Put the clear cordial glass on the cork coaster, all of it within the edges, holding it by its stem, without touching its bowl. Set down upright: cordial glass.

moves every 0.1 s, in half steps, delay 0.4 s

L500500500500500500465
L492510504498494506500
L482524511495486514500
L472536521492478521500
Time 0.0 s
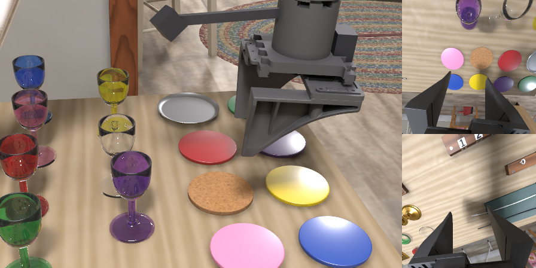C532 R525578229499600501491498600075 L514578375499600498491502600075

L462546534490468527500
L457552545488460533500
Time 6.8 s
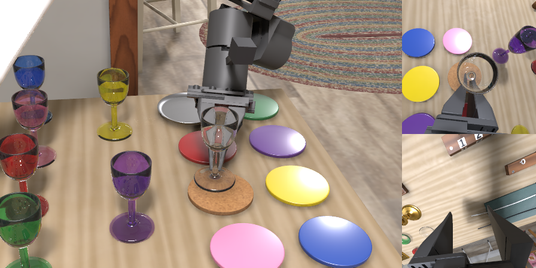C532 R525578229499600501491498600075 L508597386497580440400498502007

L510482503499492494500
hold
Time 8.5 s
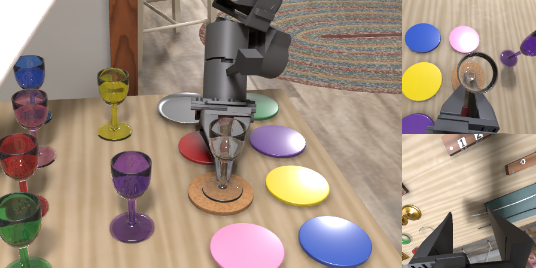C532 R525578229499600501491498600075 L509601386501578438400499497031

L497480538504502505500
L497466555506502505500
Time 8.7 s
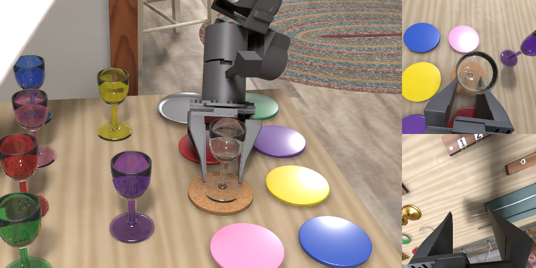C532 R525578229499600501491498600075 L509601386501578438400499497040

L493446567513502502500
L486422572523502500500
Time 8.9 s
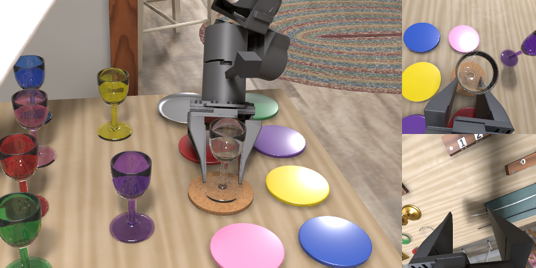C532 R525578229499600501491498600075 L509601386501578438400499497040

L481414566527502500500
L481414556529498501500
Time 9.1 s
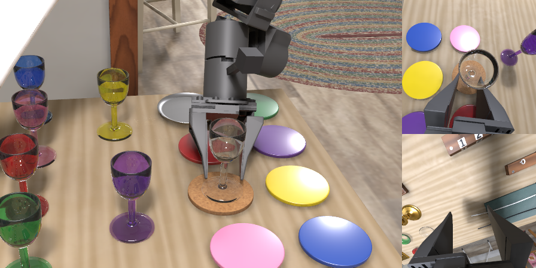C532 R525578229499600501491498600075 L511599389502579439400500496040

L483422542526498502500
hold
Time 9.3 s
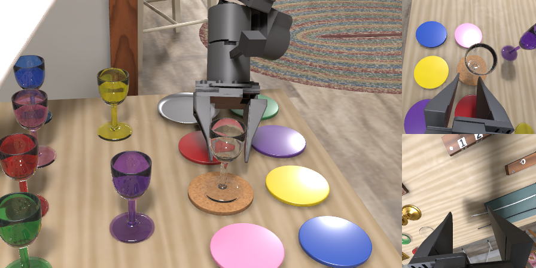C532 R525578229499600501491498600075 L511595394503581442400501496040

hold
hold
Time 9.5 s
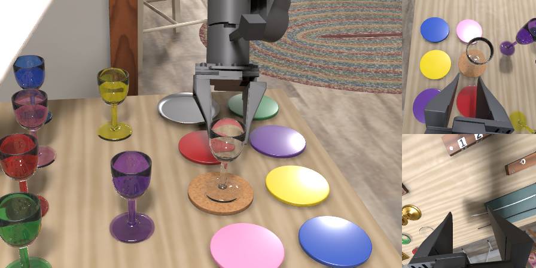C532 R525578229499600501491498600075 L511591398503584446400501495040

hold
hold
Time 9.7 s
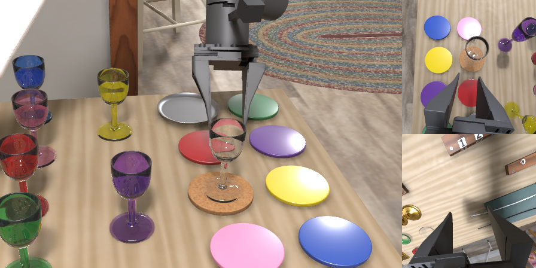C532 R525578229499600501491498600075 L511586400504587450400502495040

hold
hold
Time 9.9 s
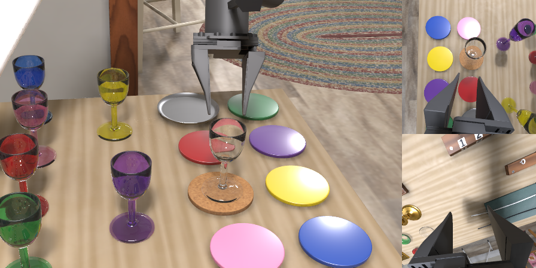C532 R525578229499600501491498600075 L510585400503587451400501496040

hold
hold
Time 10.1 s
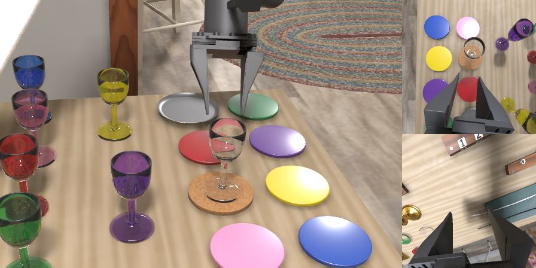C532 R525578229499600501491498600075 L510585400503587451400501496040

hold
hold
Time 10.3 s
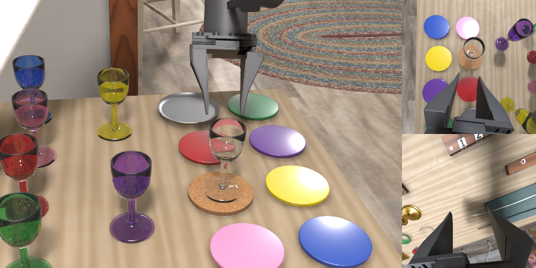C532 R525578229499600501491498600075 L510585400503587451400500496040

hold
hold
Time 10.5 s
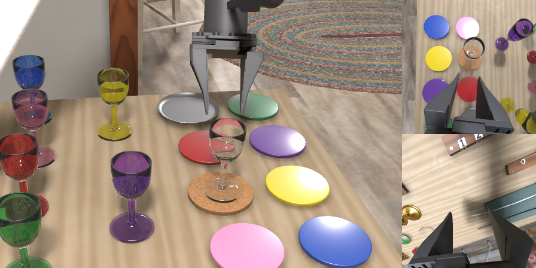C532 R525578229499600501491498600075 L510585400502587451400500496040

hold
hold
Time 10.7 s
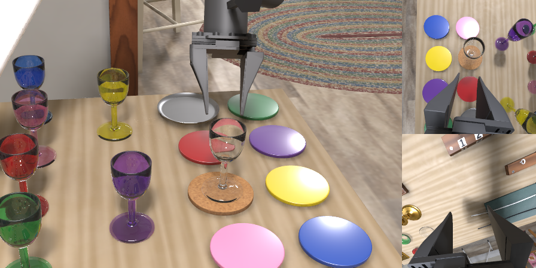C532 R525578229499600501491498600075 L510585400502587451400500496040

done
